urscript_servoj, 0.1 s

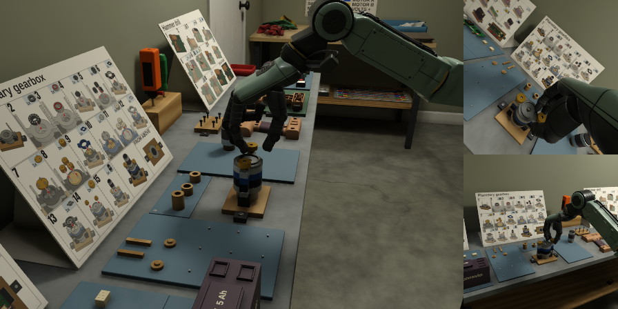R joints 12 -1 119 -2 -80 2, 549 -83 111, 0 -1 -100, 97 -25 0, 28, tips 21 34 148, 31 79 150, 9 84 151, -13 49 79. Torso joints 766. Camera 754 659 437, -19 -89 -42, -98 21 0
servoj([0.2070, -0.0160, 2.0708, -0.0299, -1.4047, 0.0345])
rq_move(194)
set_thumb([0.021, 0.034, 0.148])
set_index([0.031, 0.079, 0.150])
set_middle([0.009, 0.084, 0.151])
set_ring([-0.013, 0.049, 0.079])
set_torso([0.766])

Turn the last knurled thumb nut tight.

servoj([0.2969, 0.0152, 2.0334, 0.0258, -1.4054, -0.0440])
rq_move(198)
set_thumb([0.020, 0.033, 0.148])
set_middle([0.009, 0.078, 0.149])
set_ring([-0.013, 0.048, 0.079])
